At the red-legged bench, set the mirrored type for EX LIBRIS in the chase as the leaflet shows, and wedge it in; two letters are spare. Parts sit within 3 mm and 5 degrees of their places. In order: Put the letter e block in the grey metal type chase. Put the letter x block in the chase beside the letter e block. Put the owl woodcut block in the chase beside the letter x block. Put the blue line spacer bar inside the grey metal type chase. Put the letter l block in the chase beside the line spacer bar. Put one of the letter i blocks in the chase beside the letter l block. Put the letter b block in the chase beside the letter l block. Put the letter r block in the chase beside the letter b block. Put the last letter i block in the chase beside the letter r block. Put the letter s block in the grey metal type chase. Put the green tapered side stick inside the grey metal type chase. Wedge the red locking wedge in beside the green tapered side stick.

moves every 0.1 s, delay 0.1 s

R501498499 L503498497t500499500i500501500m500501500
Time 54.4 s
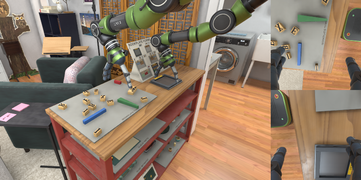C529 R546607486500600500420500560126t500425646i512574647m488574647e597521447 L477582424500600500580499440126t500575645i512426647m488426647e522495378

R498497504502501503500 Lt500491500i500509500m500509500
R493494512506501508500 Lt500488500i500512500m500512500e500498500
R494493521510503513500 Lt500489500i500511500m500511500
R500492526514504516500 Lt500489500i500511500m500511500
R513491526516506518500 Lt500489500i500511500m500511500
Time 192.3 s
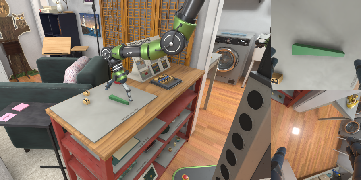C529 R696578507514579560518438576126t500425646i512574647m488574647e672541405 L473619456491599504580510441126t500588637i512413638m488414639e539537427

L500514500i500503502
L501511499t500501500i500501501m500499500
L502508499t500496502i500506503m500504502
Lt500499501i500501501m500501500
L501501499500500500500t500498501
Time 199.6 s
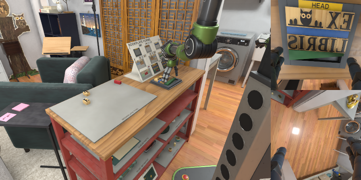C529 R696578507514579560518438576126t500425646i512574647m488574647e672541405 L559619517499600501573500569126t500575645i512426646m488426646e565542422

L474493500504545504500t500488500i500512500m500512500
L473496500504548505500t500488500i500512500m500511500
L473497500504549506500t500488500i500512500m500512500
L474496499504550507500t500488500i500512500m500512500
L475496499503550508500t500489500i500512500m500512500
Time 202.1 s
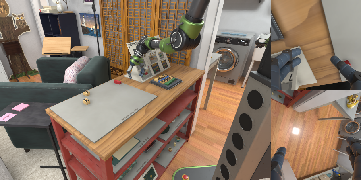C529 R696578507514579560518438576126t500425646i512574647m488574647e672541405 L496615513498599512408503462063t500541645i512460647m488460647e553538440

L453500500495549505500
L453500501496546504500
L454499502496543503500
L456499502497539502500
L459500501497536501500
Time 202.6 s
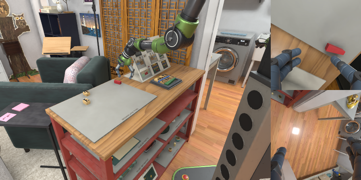C529 R696578507514579560518438576126t500425646i512574647m488574647e672541405 L477615513500600504404498527063t500541645i512460647m488460647e546536440

L464499501497530500500
L471499501498523500500
L480498500499516501500
hold
L496498499
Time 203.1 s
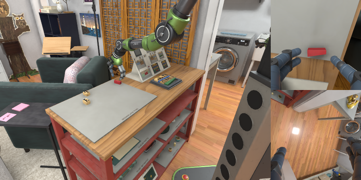C529 R696578507514579560518438576126t500425646i512574647m488574647e672541405 L465616514500600500419500559063t500541645i512460647m488460647e536532444

L500499499500501500500
hold
hold
L501504499
L501510499
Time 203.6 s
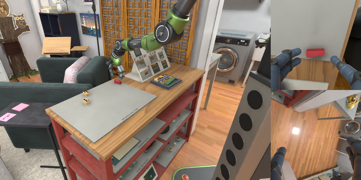C529 R696578507514579560518438576126t500425646i512574647m488574647e672541405 L464616514500600500420500561063t500541645i512460647m488460647e535532445

L501515500
L501517500
L501516500500501500500
L501514499t500496500i500504500m500504500
L501510499t500495500i500505500m500505500
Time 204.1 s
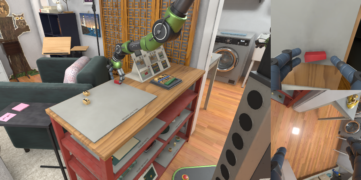C529 R696578507514579560518438576126t500425646i512574647m488574647e672541405 L464622514500600500421500561063t500541645i512460647m488460647e533530447

L500506499t500495500i500505500m500505500
Lt500495500i500505500m500505500
Lt500499500i500501500m500501500
Lt500495499i500504499m500504499
L501499499t500497500i500503500m500503500
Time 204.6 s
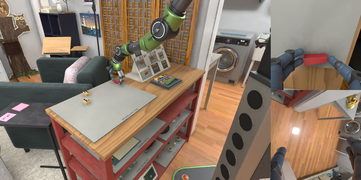C529 R696578507514579560518438576126t500425646i512574647m488574647e672541405 L464625514500600500421500561052t500535645i512466647m488466647e532528448

Lt500494499i500504499m500505499
Lt500489498i500508499m500510499
Lt500485496i500511498m500513497
Lt500489498i500507499m500512498
L502499498t500492498m500512498
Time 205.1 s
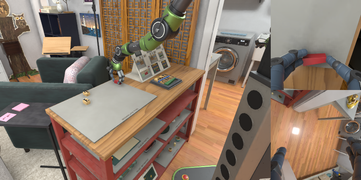C529 R696578507514579560518438576126t500425646i512574647m488574647e672541405 L464625514500600500421500561041t500529644i512476645m488466647e532528448

Lt500496500i500499501m500510499
Lt500498500i500497501m500508499
Lt500499500i500496501m500507499
Lt500499500i500496501m500506499
Lt500499500i500496500m500505499
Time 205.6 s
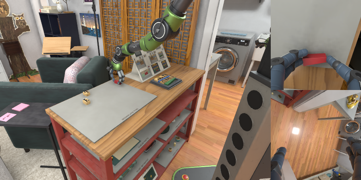C529 R696578507514579560518438576126t500425646i512574647m488574647e672541405 L464625513500600500421500561043t500531645i512474646m488466647e532529448

Lt500499500i500497500
L501494499t500499500m500504500
L501487499t500499500
L504478499500498500500t500498500m500505500
L510471500500497500500t500497499
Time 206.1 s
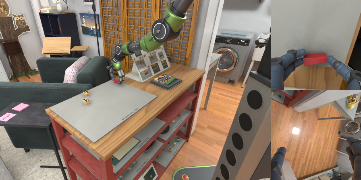C529 R696578507514579560518438577126t500425646i512574647m488574647e672541405 L464623513500600500421500561046t500532645i512471646m488467647e533529447

L526472500500492500500m500505499
L547480500500485500500m500504499
L566489500500479500500t500498500
L577495500499475500500t500497500i500501500m500505499
L582497501499473500500t500496500m500506499
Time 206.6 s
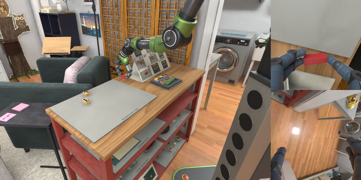C529 R696578507514579560518438576126t500425646i512574647m488574647e672541405 L480614514501600500411501547046t500532645i512471646m488467647e544536440

L584499502500471500500i500502500
L584499503500470500500i500501500
L585500503500469500500t500497499m500505499
L585500504500468500500t500498500i500499501m500504500
L585500505500468500500
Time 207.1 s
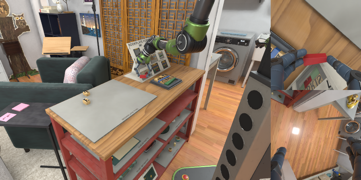C529 R696578507514579560518438576126t500425646i512574647m488574647e672541405 L514614516500600500400500507045t500532645i512472646m488467647e558540435

L585499505500468500500t500499500i500498500
L585499505499468499500m500503499
L584499505499468499500i500499500
L583500504499469499500
L576500504499472499500
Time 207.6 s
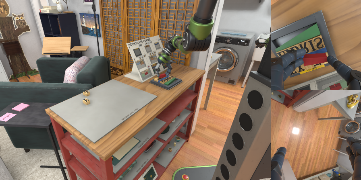C529 R696578507514579560518438576126t500425646i512574647m488574647e672541405 L548614518499600501407500462047t500532646i512470646m488467647e565539439

L565502503499476498500t500497500i500501500m500504500
L549505502499482498500
L531509501499489498500
L516509500
L506506499500497499500t500498499
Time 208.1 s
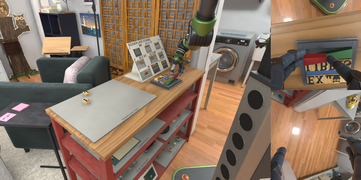C529 R697578507514579560518438577126t500425646i512574647m488574647e672541405 L570616520499600500421500438046t500532646i512471647m488467647e572536448

hold
Lt500499500i500499500m500503500
L501500499500500499500t500499500m500503499
hold
L500500500
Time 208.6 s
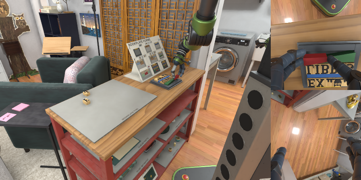C529 R696578507514579560518438576126t500425646i512574647m488574647e672541405 L571617520500600500422500437047t500533646i512470647m488467647e572535450

L499505500500502500500
L499509500500503500500t500497500i500501500m500504500
L498511500
L498509501
L498508501
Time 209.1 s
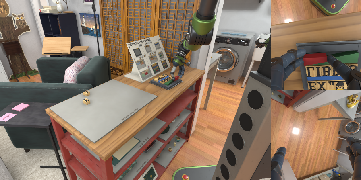C529 R696578507514579560518438577126t500425646i512574647m488574647e672541405 L571620520500600500421500439046t500532646i512471647m488467647e572535451

L499507500t500498499
L500507499i500499500m500503499
L501506498t500499500m500502500
L501504498i500499500m500501500
L501502498t500501500m500499500
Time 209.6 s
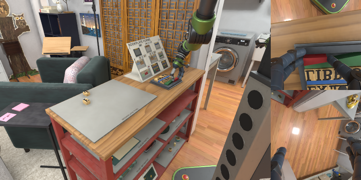C529 R696578507514579560518438576126t500425646i512574647m488574647e672541405 L571623521500600500421500439047t500532646i512470647m488467647e573534453

Lt500502500i500498500m500498500
Lt500504500i500497500m500497500
Lt500505500i500495500m500496500
Lt500505500i500494500m500497500
Lm500499500
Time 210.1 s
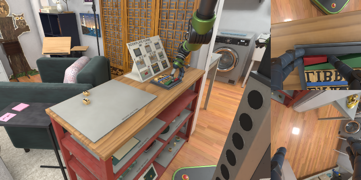C529 R696578507514579560518438577126t500425646i512574647m488574647e672541405 L571624520500600500421500439054t500536646i512467647m488463647e573534453

hold
hold
L499500499
L498500499
hold
Lm500500499
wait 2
L500498501496499504500
